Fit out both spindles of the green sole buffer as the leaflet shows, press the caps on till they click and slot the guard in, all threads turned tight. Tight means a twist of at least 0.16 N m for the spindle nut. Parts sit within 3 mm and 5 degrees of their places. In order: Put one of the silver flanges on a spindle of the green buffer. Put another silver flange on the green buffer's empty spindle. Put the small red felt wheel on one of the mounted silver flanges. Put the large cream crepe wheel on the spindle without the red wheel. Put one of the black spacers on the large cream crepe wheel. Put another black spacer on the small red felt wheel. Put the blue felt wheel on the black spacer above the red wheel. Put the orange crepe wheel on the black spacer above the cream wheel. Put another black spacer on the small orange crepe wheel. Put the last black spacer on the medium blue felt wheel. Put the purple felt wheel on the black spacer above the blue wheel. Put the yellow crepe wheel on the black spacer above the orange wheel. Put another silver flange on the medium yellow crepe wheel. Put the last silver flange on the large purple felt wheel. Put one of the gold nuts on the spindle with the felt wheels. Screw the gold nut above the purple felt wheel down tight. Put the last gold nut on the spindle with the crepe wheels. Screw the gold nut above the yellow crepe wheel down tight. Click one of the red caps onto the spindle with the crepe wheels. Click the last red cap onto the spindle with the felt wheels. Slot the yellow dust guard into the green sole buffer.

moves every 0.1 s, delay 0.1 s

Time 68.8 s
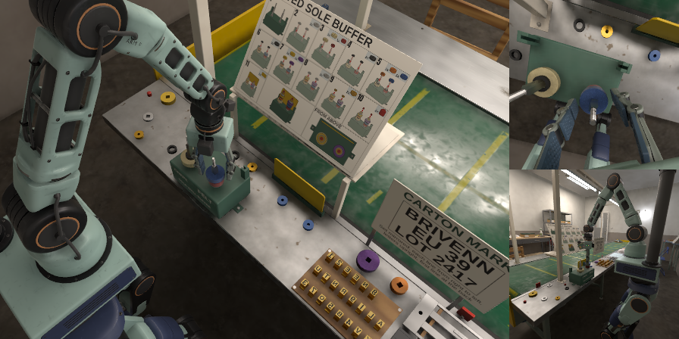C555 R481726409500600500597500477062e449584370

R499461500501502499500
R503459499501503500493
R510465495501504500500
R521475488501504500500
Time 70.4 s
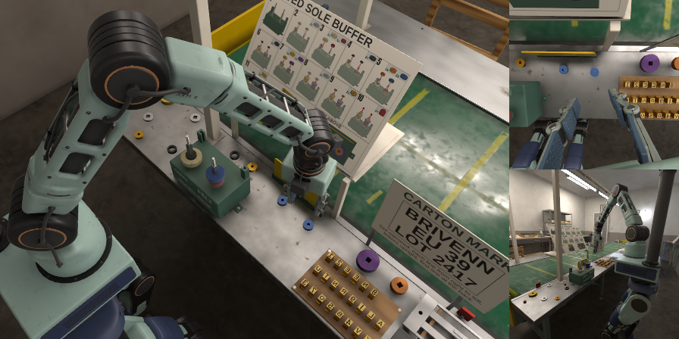C555 R540719376506599509587500450055e471592352

R544522476501505498500
R543523476502505498500
R543524476502506497500
R543524477502506497500
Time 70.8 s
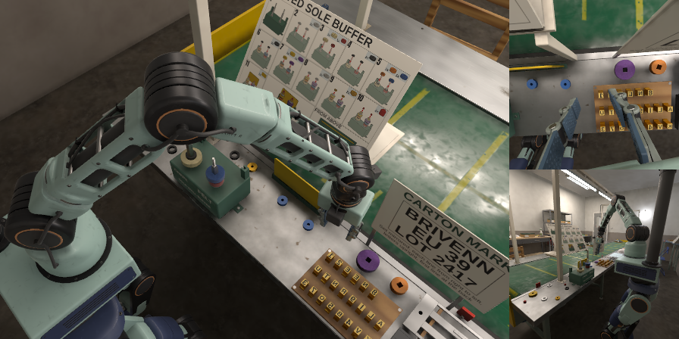C555 R559730365508599511582500443055e485605348

R543524478502505498500
R543525477502506498500
R542525478502506498500
R542526478502506498500
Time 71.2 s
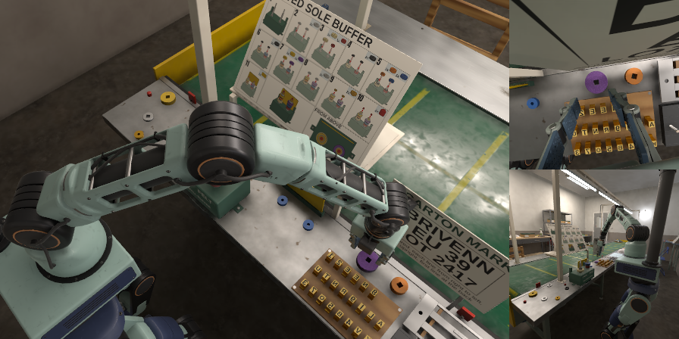C555 R578740355511599513577500436055e497623342

R540526479502505497500
R536524481501505497500
R529521485501504498500
R520518490501503498500
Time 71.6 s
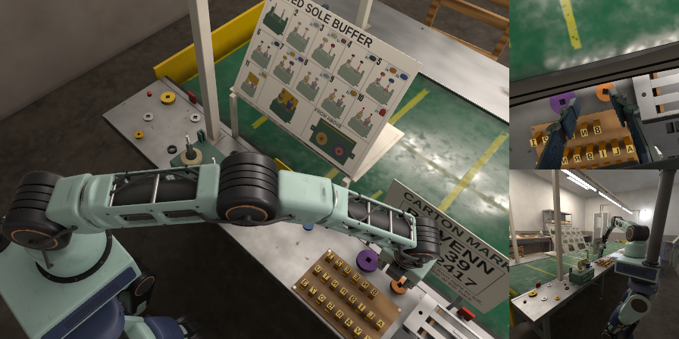C555 R593751346513598515572501431055e504644338

R511516495
R505510499
R501504501
hold
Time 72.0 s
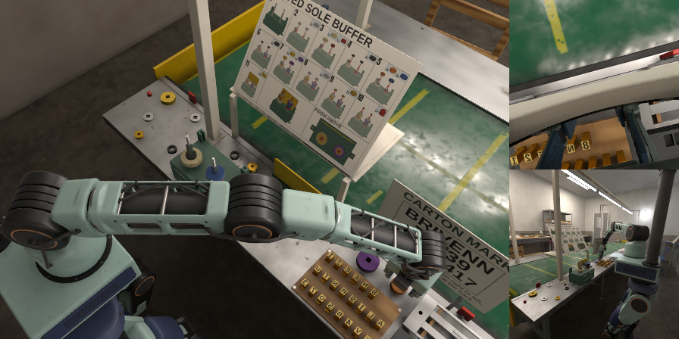C555 R596756345514598515571500430055e505651337

hold
hold
R500506500
R500510500
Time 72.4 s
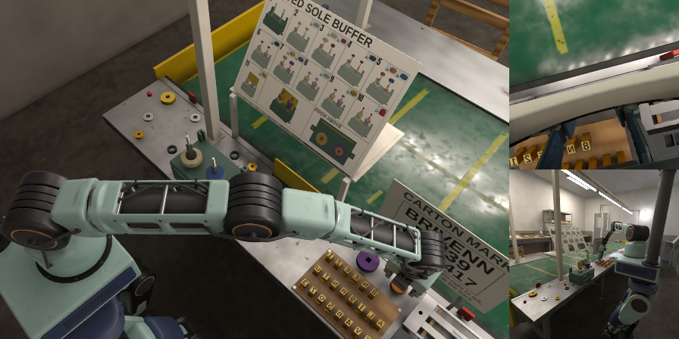C555 R596756345515598515571500430055e505651337

R500510500
R501506500
hold
hold
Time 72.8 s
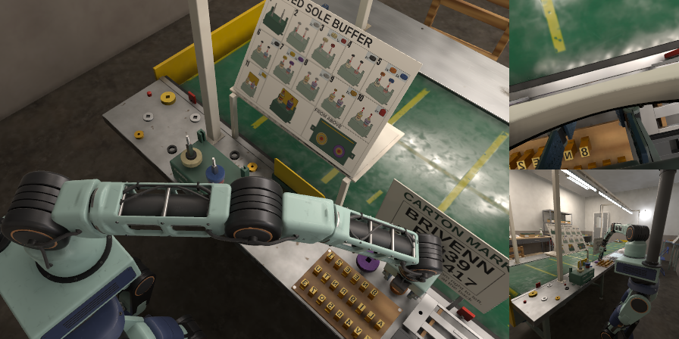C555 R596760345515598515571500430055e506654337

R500500500500500500474
hold
hold
hold
hold
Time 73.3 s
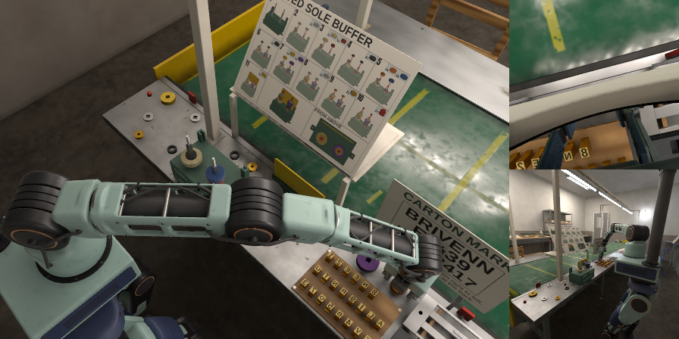C555 R596760345515598515571500430046e506654337

hold
hold
hold
R500498500
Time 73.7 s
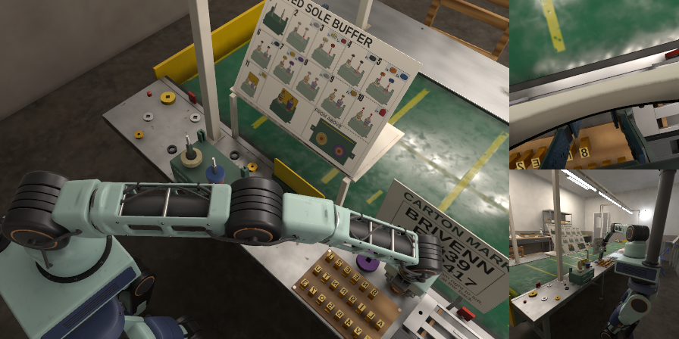C555 R596760345515598515571500430040e506654337

R499490500
R497480501
R488471507500498500500
R477468515500497501500
